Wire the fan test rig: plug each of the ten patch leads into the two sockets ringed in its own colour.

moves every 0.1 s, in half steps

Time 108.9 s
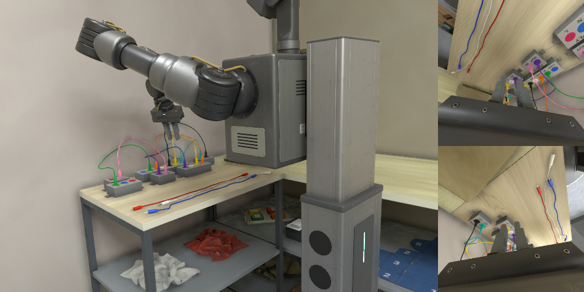C510 R517543617472595488541501409016e597473619 L454544556512594532407499538022e419461481

R508510440513482471500e431450483 L479508416469522513500e515464489
R501512442514484472500e423448478 L468512414470522516500
R494516444516484474500e409450472 L458516413471522517500
R489522444516484474500e401450464 L452520413471522517500
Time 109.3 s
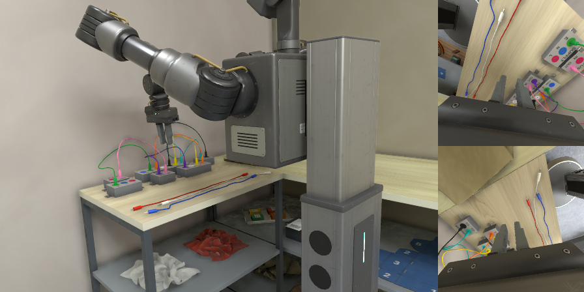C510 R518545607489599494550501414016e583463615 L449545542507599513413499550022e421454478

R486528447517484472500e392462458 L446526413471522517500
R485532448517484472500e388478457 L446530416471520520500
R486540450519484474500e383492453 L448540418473520521500
R491548451520486475500e380492442 L455548424471518523500
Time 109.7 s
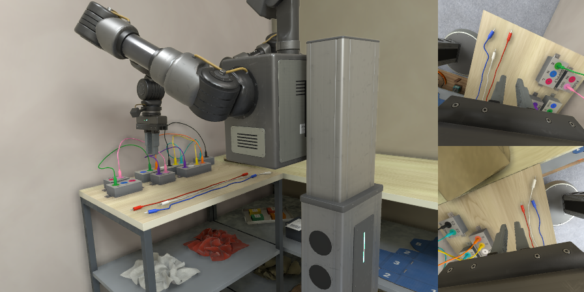C510 R515552595510599508561500421016e561457607 L438552523493599492422500563022e421453478

R498560452521488473500e378508438 L467562429473516524500
R503570455521490473500e380532439 L480572436474514525500
R509584460520490475500e386560447 L493586448476512524500
R514594467520492478500e394576450 L504594460477510522500
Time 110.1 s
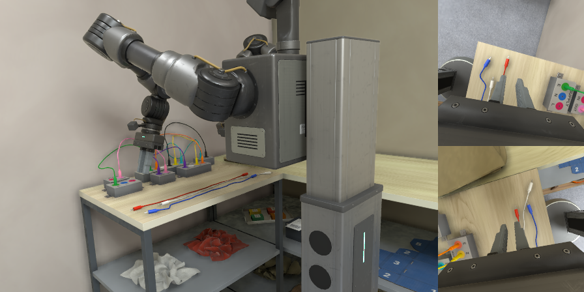C510 R515564587525594522566500425016e537463595 L433563510477595478429500570022e423460489

R513590477515496484500e417578460 L507590477481506518500
R509572487511498488500 L506572487488502513500
R504540493 L504542496
R501516496
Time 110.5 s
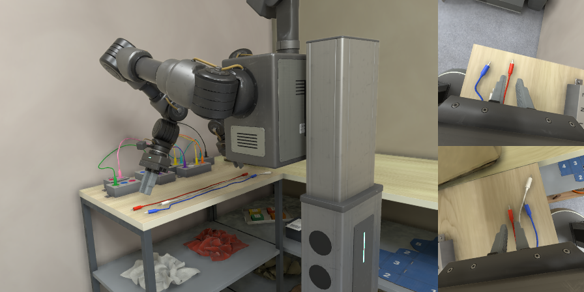C510 R517581582534588532569500427016e524476589 L434581506466588468431500573022e427474502

L501500499500500500500
hold
hold
R509504511507500493500e485498481 L491504492492500509500
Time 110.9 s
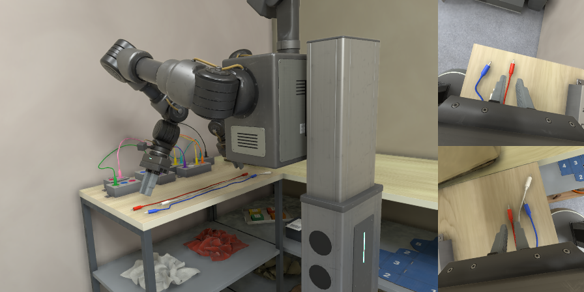C510 R517581582534588532569500427016e524476589 L434581506466588468431500573022e427474502

R522510520512500487500e473500467 L482508481484500518500
R527520524518500484500e466518463 L478518474477500525500e547532559
R524528524516500485500e467536470 L479524476476500527500e558538567
R516534515512500487500 L485532484480500522500e554546560
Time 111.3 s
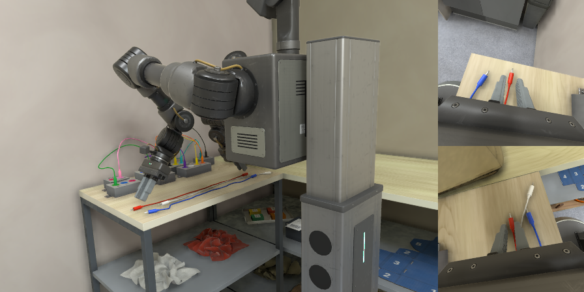C510 R521585586543581540569500427016e518479583 L430584501454577457431500573022e435480513

R508528510508500491500 L491530492485500516500
R503524503 L497528494
R500518500 L498520496
R500510500 L499510499500500500500
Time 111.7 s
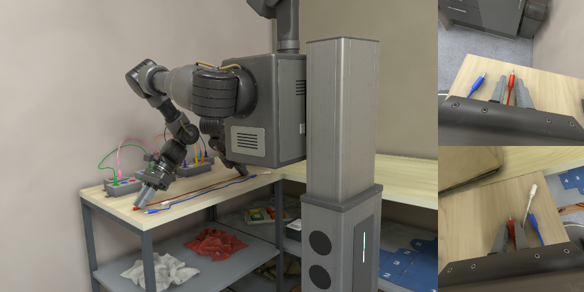C510 R522590588546578543568500427016e515485581 L429589500449571452431500573022e440487518

hold
hold
R500502500500500500484 L500502500500500500478
hold
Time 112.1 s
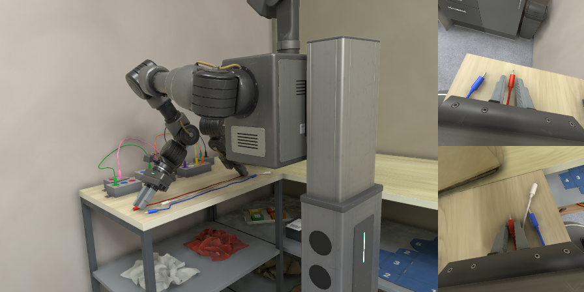C510 R522590588546578543569500427016e515485580 L429590500449571451431500572020e440488518

hold
hold
hold
hold
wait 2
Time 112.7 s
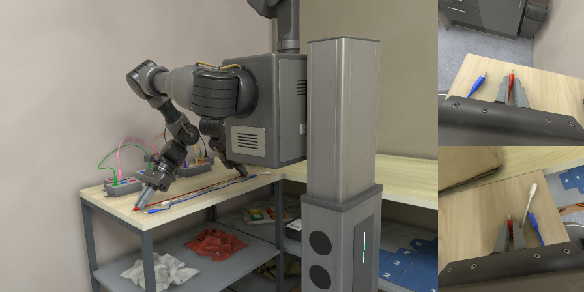C510 R522590587546578543568500427010e515486580 L429590500449570451431500572010e440488518

R493486502496500504500 L499486507505500494500
R485468502493500507500 L498468514509500490500
R474444498488502513500 L497442521516498482500
R464430492482504516500 L500428524520496478500
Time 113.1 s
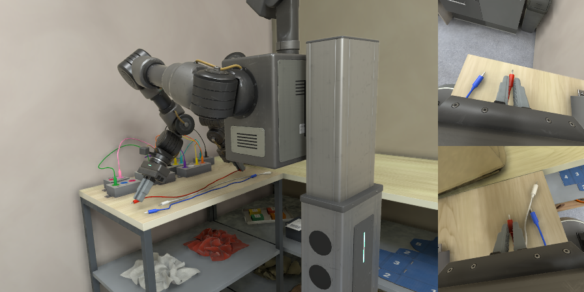C510 R519583588541583538568500427010e518479583 L428582503455578457431500572010e436480513

R453418487478506521500 L499416528524496473500e455394413
R445416483476506521500 L499416531524494471500e459400403
R437418478474508522500 L496416531524492471500
R431422472473510524500 L494422530521490471500
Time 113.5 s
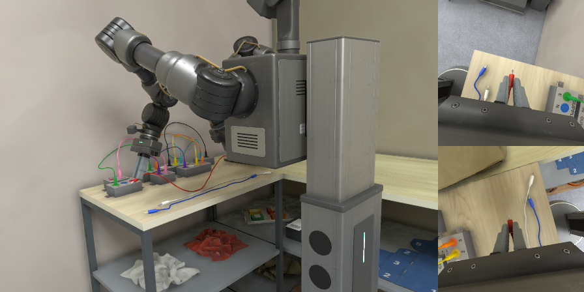C510 R509568584531592524565498424010e529464588 L428567509471590468428502570010e428460495

R425426467471514525500e542454514 L491428527520490472500e457464402
R426434462473514524500 L494436524519490474500e459484411
R425440461473516524500 L493442523517488475500
R420444457473516524500 L491446522516488477500
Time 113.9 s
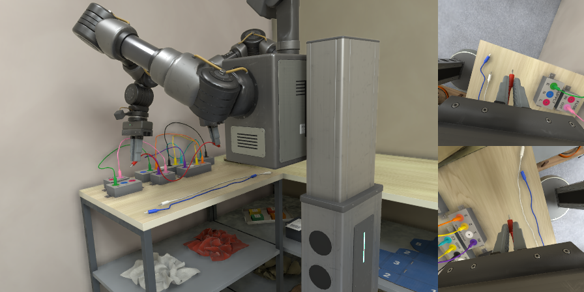C510 R492553576514599501557493418010e536457590 L426552514493598480424507564010e421454477

R420448457473518524500 L492452520513488477500
R420454451473518524500 L494456519512488478500
R417458449474520522500 L492460520509486478500
R414462446474520522500e493516505 L491464519506488481500
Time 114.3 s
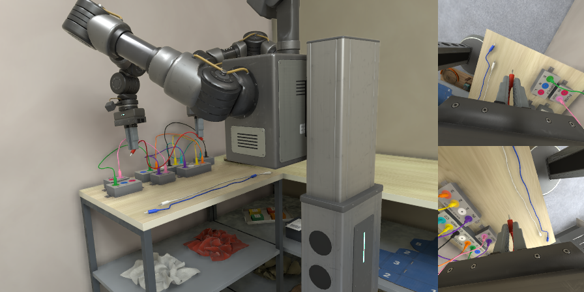C510 R475543566498598483548486413010e537458592 L425544518509599488420515558010e418453468

R411464443474522522500e486520501 L490466520505488480500
R411468443476522521500e483524501 L490468520503488481500
R407472442476524521500e476530497 L488472522503488481500
R402474441476524521500 L484476526501488482500
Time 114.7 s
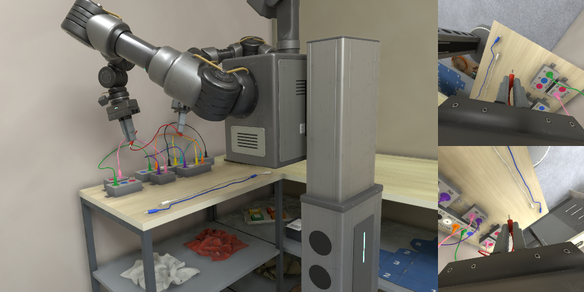C510 R457537555480593468536477410010e534462592 L423538522523597491418524552010e418453467

R398478445478526521500 L478482534502486480500
R394482450481528521500 L469482543505484480500
R392486464485528519500 L456486554510480483500
R395490475490528517500 L442488566513474485500
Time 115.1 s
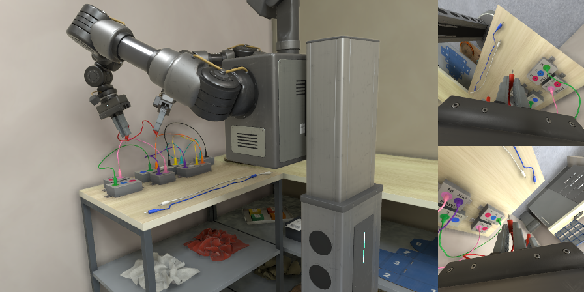C510 R436533546462585462523469408010e526470588 L415534532536593499416533543010e418456473

R408494494495526517500 L436494574519472488500
R423500508499522516500 L434500575524470492500
R439508520505516515500 L435506571528472499500
R449514524508514515500 L438512568530474503500
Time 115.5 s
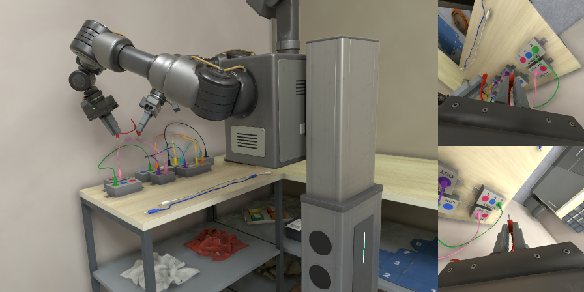C510 R421534548449580468513471405010e519475582 L402534546539590521410531531010e416464479

R457522526511512515500e490516493 L444520562531476504500
R463532526512512516500e491520498 L448530558533478506500
R470544524515510519500e496528504 L454544550534480510500e458558443
R474556520517508520500 L464554543536482514500
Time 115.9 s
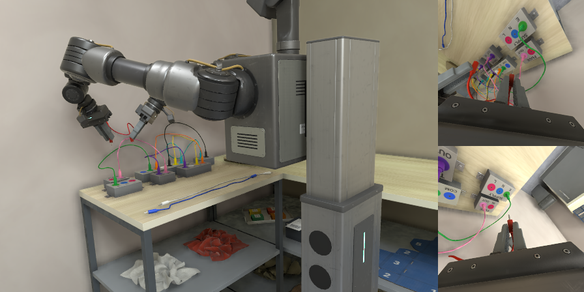C510 R414541553438576480509481402010e518479581 L392542557530584545405521524010e410475474

R481572515518506522500 L472568534536486517500
R485584511520506523500 L479580527536488517500
R489598506520504523500e499572513 L487596520533492517500
R492602506518504522500e495574506 L494600513526494516500
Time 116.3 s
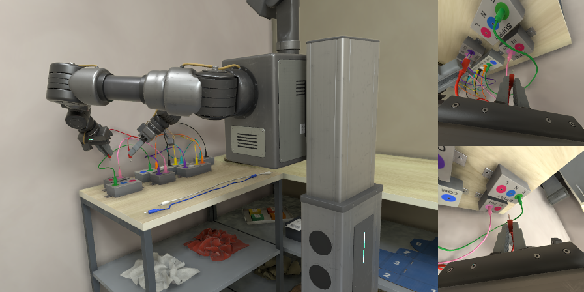C510 R411559555426567491507495400010e517491584 L388559562518575564402506521010e403491462

R496594502513502515500e494570500 L499594507519496512500
R500574500508502510500e497556500 L502574504512498508500
R503554500e499538499 L503554500
R503536500 L501532499
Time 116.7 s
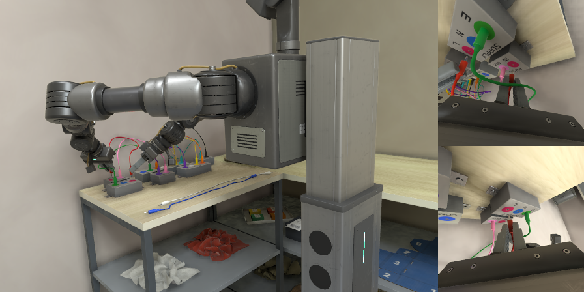C510 R410573555422563495506500400010e516503584 L388573563514571569402500520010e402502459

R500520500 L501520499
R501514499 L503514500
R500508500 L501510501
R500508500 L501508501
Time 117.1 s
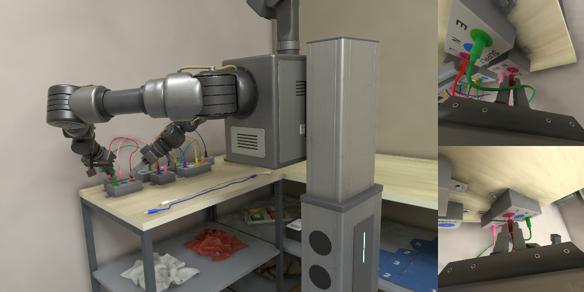C510 R410575555422563495506500400010e516505584 L388576563514571569402500520010e403505459

R500508500 L500508500
R500512500 L500512500
hold
hold
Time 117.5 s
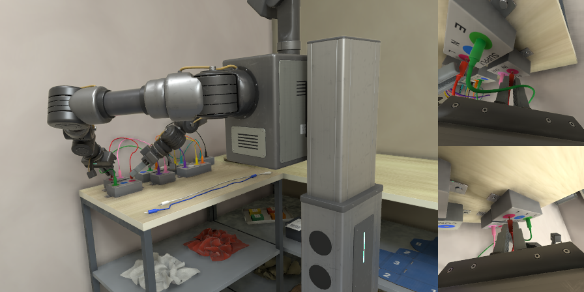C510 R410576555422562496506500400010e516506583 L389576563513570570402499520010e403505459

hold
R500516500 L500514500
R500524500 L500520500
R500528500 L500526500
R500532500 L500532500
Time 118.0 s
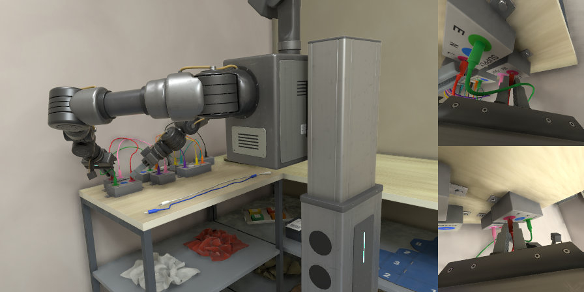C510 R410577555421561496506501400010e516508583 L389577563513570570402499519010e403507459

R500538500 L499538501
R500540500 L499540501
R500538500 L500538500
hold
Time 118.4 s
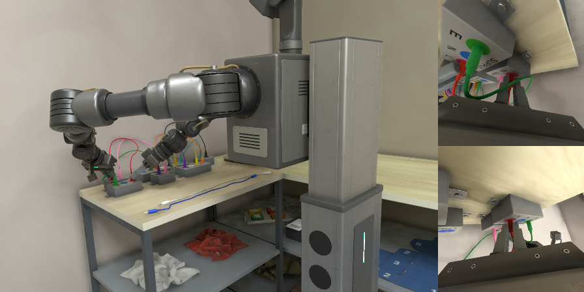C510 R410578555420560496505501400010e516510583 L389578563513569572402498519010e403508459

hold
hold
R500520500 L500518500
R501504499e497478497 L500502500
